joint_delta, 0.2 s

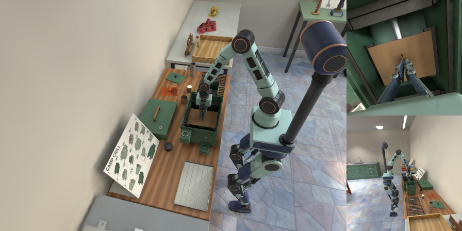R joints 23 32 8 125 -11 24 -95, 404 -102 133, 0 0 -100, -100 1 0, 3. Torso joints 398. Base. Camera 301 971 1304, 19 -65 -74, -97 -23 -5

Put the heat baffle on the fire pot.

R497511496500497489503497 B500500500
